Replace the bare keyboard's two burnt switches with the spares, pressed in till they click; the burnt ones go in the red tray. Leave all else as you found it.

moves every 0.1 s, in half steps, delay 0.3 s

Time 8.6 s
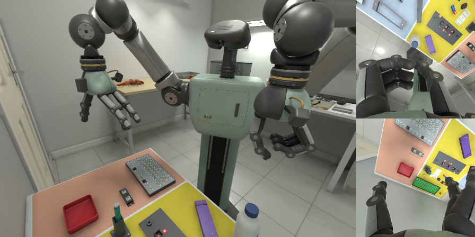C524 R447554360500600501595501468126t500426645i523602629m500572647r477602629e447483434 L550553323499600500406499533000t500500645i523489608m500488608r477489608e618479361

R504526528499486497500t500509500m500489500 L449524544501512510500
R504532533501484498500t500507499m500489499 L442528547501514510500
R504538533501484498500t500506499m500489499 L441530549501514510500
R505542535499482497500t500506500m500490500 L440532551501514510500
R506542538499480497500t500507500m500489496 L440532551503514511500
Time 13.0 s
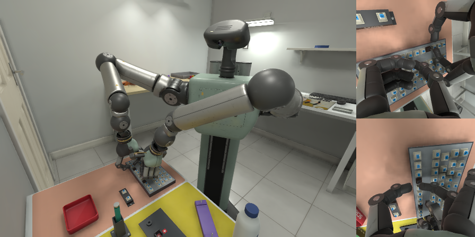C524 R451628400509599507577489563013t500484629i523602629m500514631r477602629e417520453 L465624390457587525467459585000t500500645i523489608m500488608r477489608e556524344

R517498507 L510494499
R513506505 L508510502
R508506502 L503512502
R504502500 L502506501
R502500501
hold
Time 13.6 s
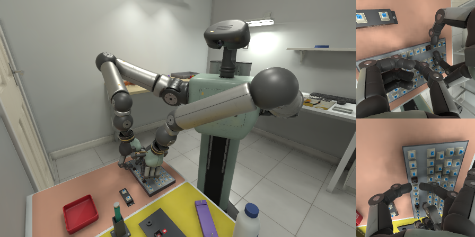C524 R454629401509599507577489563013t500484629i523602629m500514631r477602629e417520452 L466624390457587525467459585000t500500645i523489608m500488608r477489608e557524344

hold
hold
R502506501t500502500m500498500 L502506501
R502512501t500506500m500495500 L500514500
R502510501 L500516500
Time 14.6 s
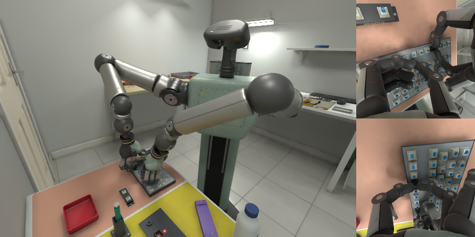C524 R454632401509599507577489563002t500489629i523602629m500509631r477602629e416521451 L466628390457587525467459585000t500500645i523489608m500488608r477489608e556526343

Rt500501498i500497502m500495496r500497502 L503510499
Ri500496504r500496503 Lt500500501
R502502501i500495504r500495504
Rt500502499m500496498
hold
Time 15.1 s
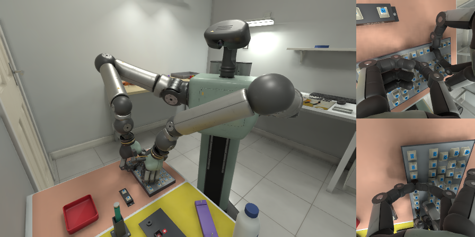C524 R454632401509599507577489563000t500490628i523600631m500506630r477600631e416521450 L466628390456586526467458585000t500500644i523489608m500488608r477489608e556527343

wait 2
R502498501
R502496501 L503508499
R502494501 L503506499r500499500
R502492501t500503498i500499501m500495497r500498501 Lt500500501
R502492501t500504498i500498502m500494496r500498502
R502492501i500497502m500493496r500497502
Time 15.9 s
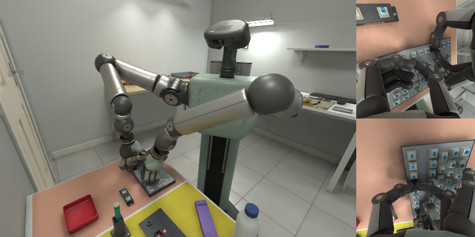C524 R454632401509599507577489563000t500490628i523596634m500506630r477597634e416521450 L466628390457586526467458585000t500500645i523489608m500488608r477489608e556527343

Rt500504498 Lt500500501
Rt500504498m500493496r500497502
Rt500505498i500498501m500492496
Ri500498502m500492495r500498502 Lr500501500
Rt500506497i500498502m500491495 L503508499
Ri500497502m500490494r500497502
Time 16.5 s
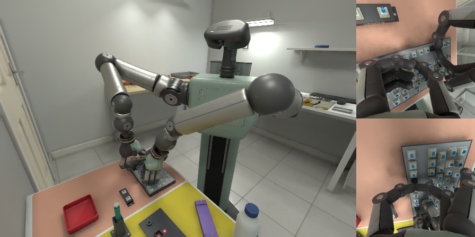C524 R454630401509599507577489563000t500491628i523593637m500504629r477592637e417521451 L466628390457586526467458585000t500500645i523489608m500488608r477488608e556527343

Rr500498501 L503506499
R502502501t500502498i500502498m500495496r500502498 L503502499
Rt500496500i500509493m500505500r500509493 L503498499
R502492501498498503500t500491501i500512491m500511501r500512491 L502494501
R504484500496498507500m500511501e497508510 L502490501
R509480501i500506495e480564523 L503488502t500500499
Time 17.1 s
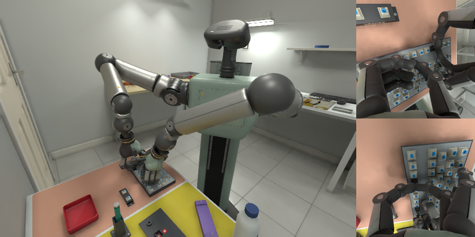C524 R454631401509599507577489563000t500491628i523591638m500504629r477591638e417521451 L466628389457587525467459585000t500500646i523489608m500488608r477489608e556526343

R503484502497502505500m500503501r500502498e474588529 L503490502
Re486554515 L502494501
R499498502
R502498501500500500500
Rt500501500m500499500
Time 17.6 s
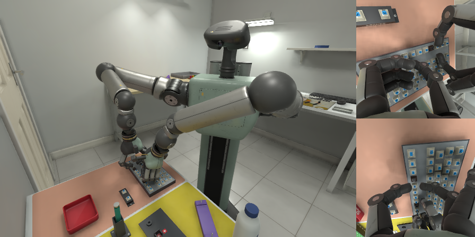C524 R454627401505600504577494563015t500483629i523602629m500516630r477602630e414532455 L466626389457587525467459585000t500500645i523489608m500488608r477489608e557525343

hold
hold
hold
R502498501 L500498500 B499500500
R497498498 L497498498 B498502500
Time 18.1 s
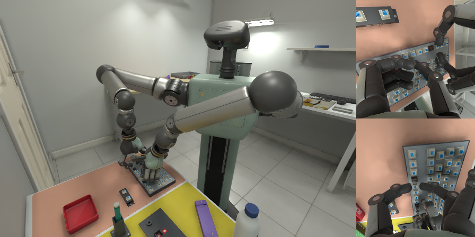C524 R453627401505600504577494563014t500484629i523603629m500515631r477602629e413534456 L466626389457587525467459585000t500500645i523489608m500488608r477489608e557525343

R491498495 L491498495 B495504500
R486498492 L486498492 B493507500
R484498491 L483498490 B491508500
R481498489 L481498489 B490509500
R478498487 L478498487 B489509500
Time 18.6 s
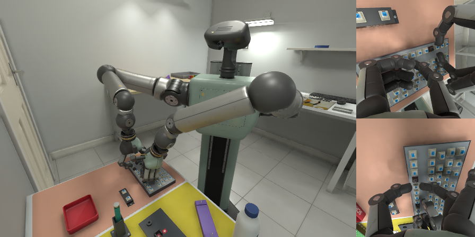C524 R453628400505600504577494563013t500484629i523603629m500515631r477602629e414534457 L466626389457587525467459585000t500500645i523489608m500488608r477489608e558525344

R479498488 L478498487 B490509500
R481498489 L481498489 B491508500
R484498491 L486498492 B493506500
R490498494 L490500494 B495504500
R497500498 L495500497 B497503500
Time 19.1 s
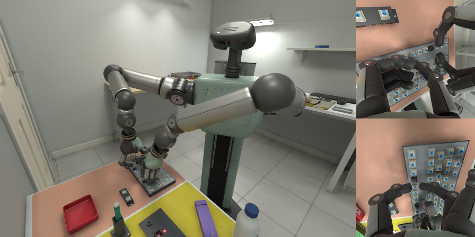C524 R454627401505600504577494563013t500484629i523603629m500515631r477602629e421534460 L466626389457587525467459585000t500500645i523489608m500488608r477489608e561527350

hold
R502498501
hold
hold
hold
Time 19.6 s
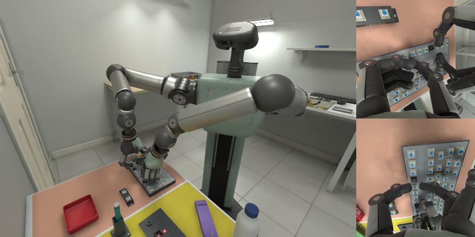C524 R454628401505600504577494563013t500484629i523603629m500515631r477602629e423534462 L466626389457587525467459585000t500500645i523489608m500488608r477489608e563528352

R502488501498500503500
R503480499494500506500e504492505
R503478499494500506500e506484506
R503480499496500507500e503484502
Re503488499
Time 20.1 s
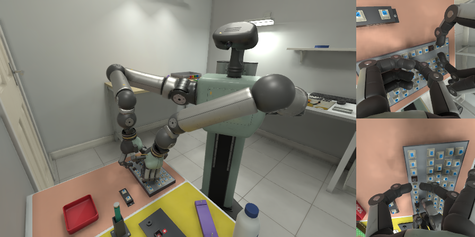C524 R454626401503600503577496563013t500484629i523603629m500515631r477602629e423534462 L466626389457587525467459585000t500500645i523489608m500488608r477489608e563528352

hold
hold
R502496501
Rt500500501
Rt500493507m500507506
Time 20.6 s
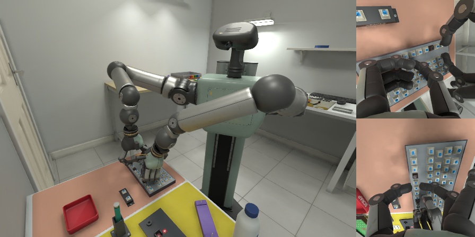C524 R454624400500600500578500563013t500484629i523603629m500515631r477602629e424530463 L466626389457587525467459585000t500500645i523489608m500488608r477489608e563528352

Rt500477516m500525516
Rt500454518m500540517
Rt500452511m500546510
Rt500463502m500532502
Rt500480497m500521497
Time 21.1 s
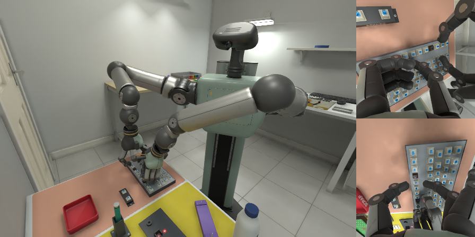C524 R454623400500600500578500563040t500472640i523603629m500529643r477602629e424530463 L466626389457587525467459585000t500500645i523489608m500488608r477489608e563528352

Rt500488497
hold
Rt500500499i500501499m500499499r500501499
Rt500505501m500489503
Rt500524507m500485504
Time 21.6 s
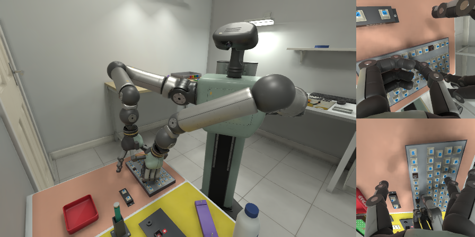C524 R454623400500600500578500563126t500427646i523603629m500572647r477602629e424530463 L466626389457587525467459585000t500500645i523489608m500488608r477489608e563528352

Rt500524506m500485503
Rt500524506m500484503
Rt500517502m500484502
Rt500512501m500484501
Rt500508500m500484500
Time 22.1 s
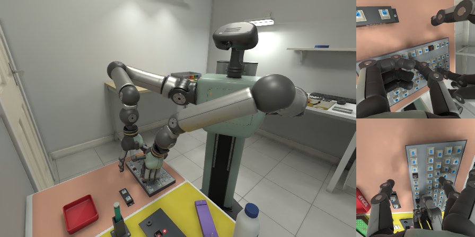C524 R454623400500600500578500563095t500445651i523604628m500557650r477603628e424530463 L466626389457587525467459585000t500500645i523489608m500488608r477489608e563528352

Rt500508499m500485499
Rt500508499m500485499
Rt500509498m500486498
Rt500510498m500489498
Rt500509497m500493498
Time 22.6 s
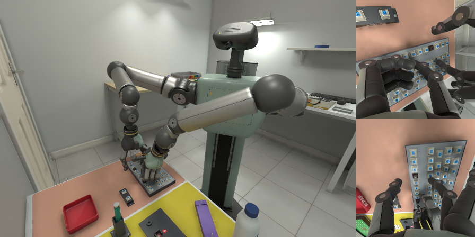C524 R454623400500600500578500563056t500460652i523604628m500534651r477603628e424530463 L466626389457587525467459585000t500500645i523489608m500488608r477489608e563528352

R503500502t500519494i500499501m500489497r500499501
R503510502t500512495m500495498 L501504503
R503518502t500507496m500498498e500494493 L502510504
R502520501e501488491 L502510504
R502520501t500500499e502490489 L502508501
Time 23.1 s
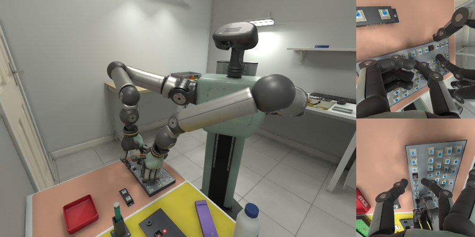C524 R454624400500600500577500563023t500477648i523603628m500517648r477603629e424530463 L466626389457587525467459585000t500500645i523489608m500488608r477489608e563528352

R503516502e500498493 L503506499
R503512502e499502495 L503506499
R502516501 L503508499
R500520500
R500520500t500501500m500502502
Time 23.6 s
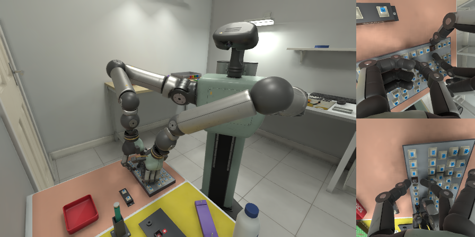C524 R454629400500600500578500563019t500481645i523603629m500517646r477602629e425529461 L466628390457586526467459585000t500500645i523489608m500488608r477489608e562529352

Rt500504499i500498502m500496500r500498502
Rt500509497i500495504m500488497r500495504
Rt500514494i500494505m500480493r500494505
Rt500517493i500494505m500477490r500494505 Lt500499501r500499500
Rt500517493i500494505m500478490r500494505
